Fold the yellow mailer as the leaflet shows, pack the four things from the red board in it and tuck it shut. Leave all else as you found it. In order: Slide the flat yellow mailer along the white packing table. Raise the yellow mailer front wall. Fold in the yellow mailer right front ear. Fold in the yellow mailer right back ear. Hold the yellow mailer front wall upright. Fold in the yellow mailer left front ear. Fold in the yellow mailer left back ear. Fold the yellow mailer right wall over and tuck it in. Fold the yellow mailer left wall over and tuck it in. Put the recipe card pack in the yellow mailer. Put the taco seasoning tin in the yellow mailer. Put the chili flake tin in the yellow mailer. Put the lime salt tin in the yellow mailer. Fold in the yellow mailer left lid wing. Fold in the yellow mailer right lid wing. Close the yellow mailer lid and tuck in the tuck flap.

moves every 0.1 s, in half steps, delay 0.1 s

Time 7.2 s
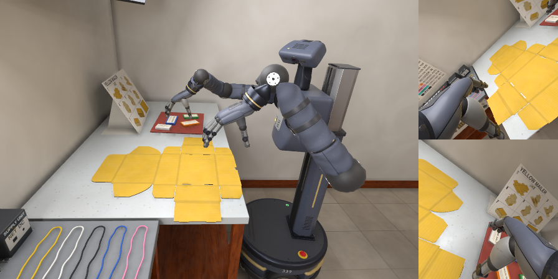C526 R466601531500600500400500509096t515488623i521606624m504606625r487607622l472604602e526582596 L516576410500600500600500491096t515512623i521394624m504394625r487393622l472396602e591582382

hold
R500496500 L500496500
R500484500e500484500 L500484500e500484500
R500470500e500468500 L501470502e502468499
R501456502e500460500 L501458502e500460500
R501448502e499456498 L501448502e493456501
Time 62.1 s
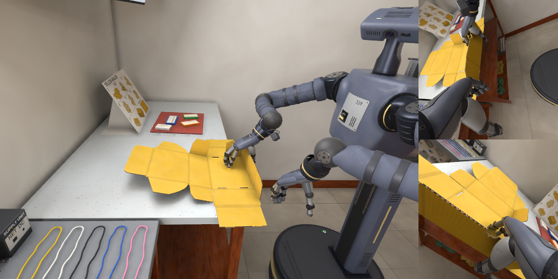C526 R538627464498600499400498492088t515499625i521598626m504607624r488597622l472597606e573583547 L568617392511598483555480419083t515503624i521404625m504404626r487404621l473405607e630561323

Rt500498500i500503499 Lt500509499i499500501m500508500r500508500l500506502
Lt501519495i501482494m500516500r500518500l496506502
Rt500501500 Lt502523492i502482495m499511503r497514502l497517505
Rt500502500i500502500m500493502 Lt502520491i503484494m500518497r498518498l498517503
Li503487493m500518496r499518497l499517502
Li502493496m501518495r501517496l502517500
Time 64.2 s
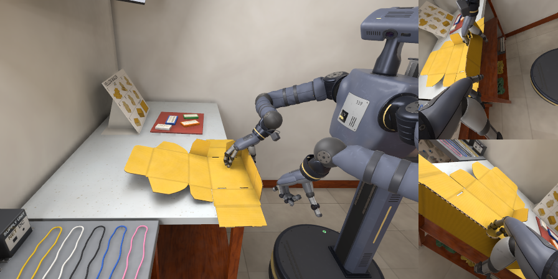C526 R538627464498600499400498492090t515499625i521600626m504607624r488596622l472597606e573583547 L568617392511598483555480419094t517528616i525366607m505472581r492475577l482468596e630561323

L430520502496508495500i501494494m500497496r500498495l502502495
Rt500499500 L437508494493512495500i501494494m500497496r499498496l502502495
L442504497495514497500i500495494m500497496r499497496l503502495
L442504503497516500500i499495493m500497495r499497496l502502495
L443504510498518501500i498495493m500497495r500497496l502501495
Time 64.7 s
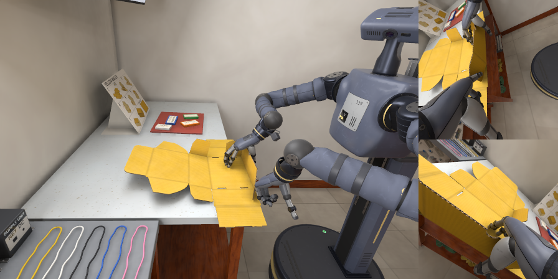C526 R538627464498600500400498492092t515497625i521600626m504608624r488596622l472597606e573583547 L552620392513597478546474415096t517528616i528359601m505468573r491472568l482471590e614568329

Rt500501500 L445506516498520501500i496495493m500497496r499497497l502501495
Rt500502500 L448506526500522500500i495495493m500497496r499496497l502501495
L454506535500524500500i496495493m500496496r499496497l502501495
L459506541500526500500i498495493m500496497r500496497l502501495e451502538
Rt500499500 L466508546500528500500i502495493r500496497l502500495e453504541
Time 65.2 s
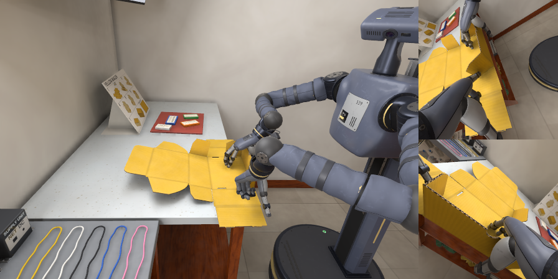C526 R538627464498600500400498492090t515499625i521600626m504607624r488596622l472597606e573583547 L538621398508597476528474407096t517529616i523357598m505462566r490466561l483473583e600572338

L477508549498530501500i506495493l502500495e457506539
L489510552500532500500i509496493l501500495
L503512553500534500500i511496493l501500495
L516514547500534500500i509496493l501499495
L515510529500522500500i504496493l501499495
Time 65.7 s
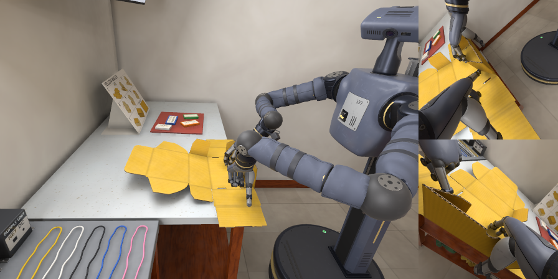C526 R538627464498600499400498492091t515498625i521600626m504607624r488596622l472597606e573583547 L534624413499597474496474403096t517529616i532353592m505460564r491462558l483473575e588574350

L505504506i497496493l501499495
L503502463i496497494l501499495
L497498418i495496494l501499495
R501518502 L489496396500498500500i496497495l501498496
L479494396500492500500i499499497l500498496
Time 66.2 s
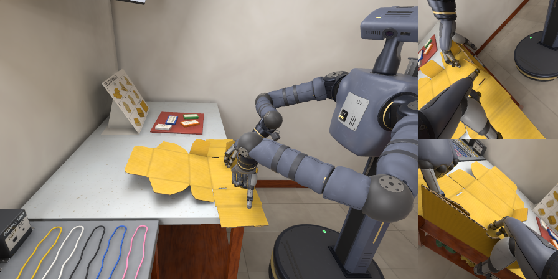C526 R538627464498600499400498492091t515498625i521600626m504607624r488596622l472597606e574583547 L535624406497597474490474404096t517529616i526350588m505460564r491462558l482472568e592573346

L458490409500480500500i502504506l500498496
L436486420500470500500i502505508l500498496
L422490428500466500500i502503504l500498496e479484513
L419494437500468503500i501501501l500498496e472482519
L446498462500480503500l500498496e482494516
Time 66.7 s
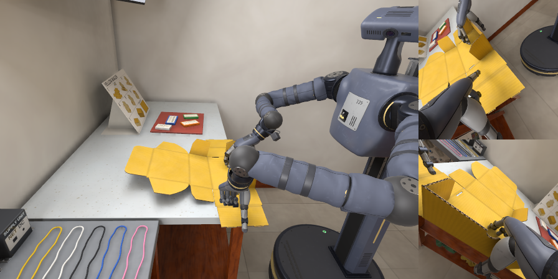C526 R538627464498600499400498492091t515498625i521600626m504607624r488596622l472597606e574583547 L523621381502597475510475404096t517529616i526354594m505460564r491462558l481469562e594570343

Ll500497496e492500507
Ll500497497
Ll500497497
L493504498500498500500l499497497
L459518493501492504500
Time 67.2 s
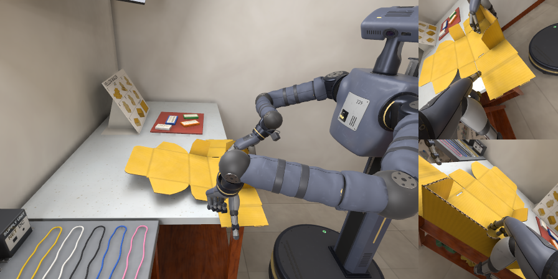C526 R538627464498600499400498492091t515498625i521600626m504607624r488596622l472597606e574583547 L516621377503597476519475405096t517529616i526357597m505460564r491462558l480465557e591569345

L423532487504484510500
L421536500505484512500
L436532518505488509500
L462516536501494502500
L487498546499498496500
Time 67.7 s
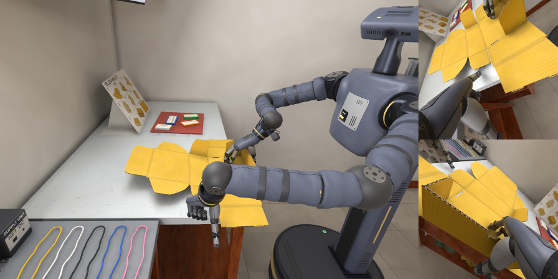C526 R538627464498600499400498492091t515498625i521599626m504607624r488596622l472597606e574583547 L501627377500598480531481407096t517529616i526357597m505460564r491462558l479462555e583572355

L504482547495498491500
L510468545494498487500i501495493
L514460541495498491500i502495493
L518458540498500494500i503495493e504478489
L520466541i503495493
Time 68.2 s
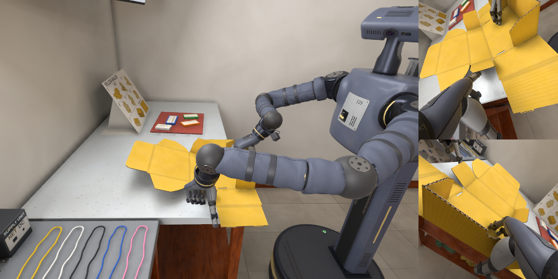C526 R538627464498600499400498492091t515498625i521600626m504607624r488596622l472597606e573583547 L503620389507597476532475409096t517529616i526356596m505460564r491462558l479462555e580568359

L521476545i503495493
L519488552500500500500i503496493
L517500557i502496493
L513514555i501496493
L505526551i499495493
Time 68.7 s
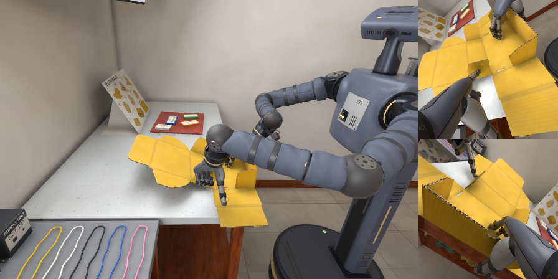C526 R538627464498600499400498492091t515498625i521600626m504607624r488596622l472597606e574583547 L508616401508597475532474409096t517529615i529352592m505460564r491462558l479462555e580568358

L497538545i498496493
L492544536i497498496
L491532521i497505507
L497508505i498512515
L511470485i500512515
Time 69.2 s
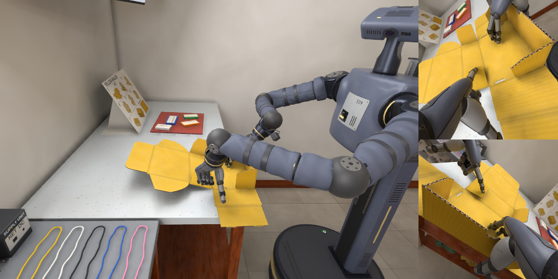C526 R538627464498600499400498492091t515498625i521600626m504607624r488596622l472597606e574583547 L508624412508597476532474409096t517529615i526349586m505460564r491462558l479462555e578572363

L528434468i502511512e520468453
L540420458i503507508e530462443
L543426458i502499501e534470447
L528454471i500495495e524482466
L509486489i499494494e506492489
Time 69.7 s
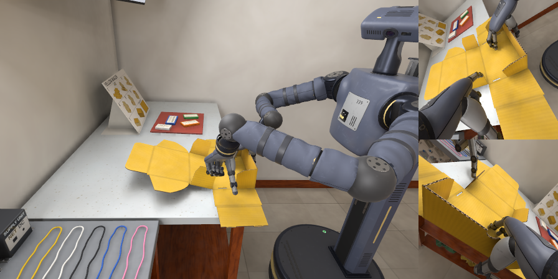C526 R538627464498600500400498492091t515498625i521600626m504607624r488596622l472597606e574583547 L517608404507597476532474409096t517529615i528363604m505460564r491462558l479462555e584565352

Li499496495
hold
hold
hold
hold
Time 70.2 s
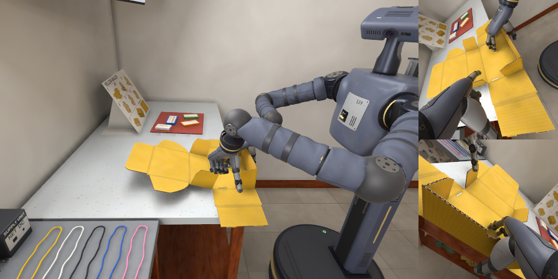C526 R538627464498600500400498492091t515498625i521600626m504607624r488596622l472597606e573583547 L518606403508597476532474409096t517529615i527357597m505460564r491462558l479462555e585564351

L492482509503504503500t498477509i496527521m500502525r499503526l502503520
L487466519505508509500t498472509i494557529m499476559r498479558l498486547
L483476526507512515500m499469556r497466558l493464551
L482494529507514518500t499484502i498533508
L482502531507514518500t500491501i500516501
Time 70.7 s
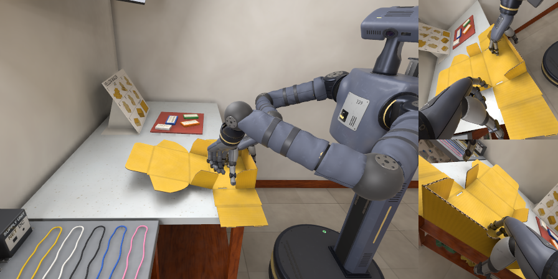C526 R538627464498600499400498492091t515498625i521600626m504607624r488596622l472597606e573583547 L515601407498598479527481406065t515504624i521409625m504438623r488440618l475441606e584564352

L481502533507514518500i500512500
L481502533510514518500i500512500
L481504533510514518500t500499498i500511500
L479504531507514518500t499493499i500505500
L479504531507514518500t500490500i500504500
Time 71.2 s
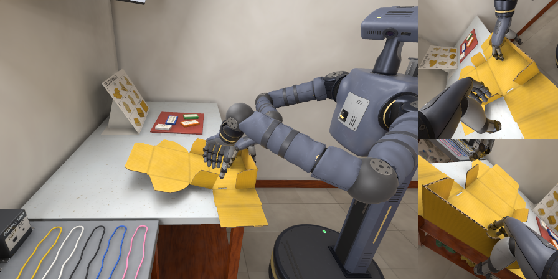C526 R538627464498600499400498492091t515498625i521600626m504607624r488596622l472597606e573583547 L511601415481597488517491402051t515496625i521427625m504431625r488431621l472429610e583567353

L479504531510514518500t500487500
L482506529509514516500t500486500
L489520518504508510500t500493499i500503499m500501499
L494536505t501483496i500509497m500505498
L497540500t500496499i500501500m500501500e506512498
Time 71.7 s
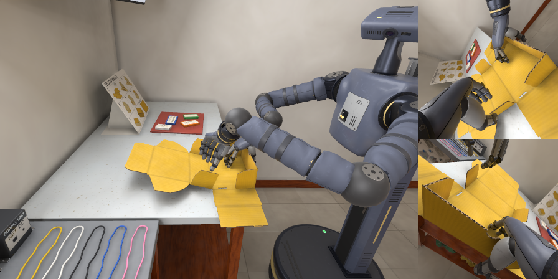C526 R538627464498600499400498492091t515498625i521600626m504607624r488596622l472597606e573583547 L506604423466594497506499400031t515478624i521433625m504432625r488431621l472429610e583572355

L497542500t501488498i500504500m500502500e506512498
L497540500t499505502i500494502m500497501e507516499
L497538500i500496501e506516500
L497524500e504508499
hold
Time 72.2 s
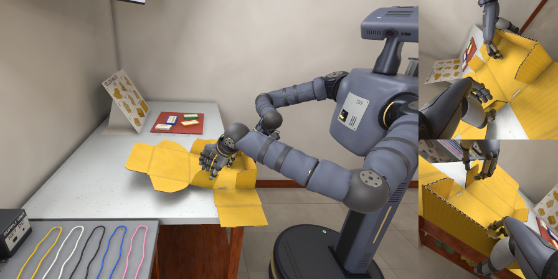C526 R538627464498600499400498492091t515498625i521600626m504607624r488596622l472597606e573583547 L506613423466594497507499400025t515473624i521433625m504432625r488431621l472429610e584575355

L497502500
hold
Lt500495500i500505500m500504500r500504500l500504500
Lt500494500i500506500m500505500r500505500l500505500
Li500506500r500505500l500505500
Lt500495500i500506500m500505500r500505500l500506500
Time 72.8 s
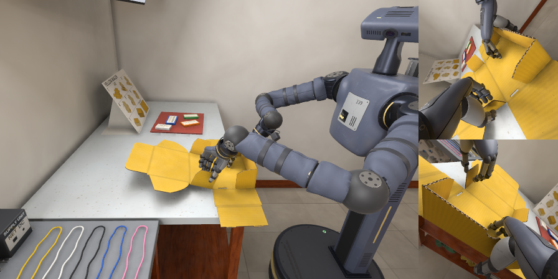C526 R538627464498600499400498492091t515498625i521600626m504607624r488596622l472597606e573583547 L506614423466594497507499400019t515470624i521437626m504436625r488436622l472433610e584575355

Lt500496500i500506500m500505500r500505500l500506500
Lt500496500i500506500m500505500r500505500l500506500
Lt500495500i500506500m500505500r500505500l500506500
Lt500495500i500507500m500505500r500505500l500506500
Lt500495500m500505500r500505500l501506500
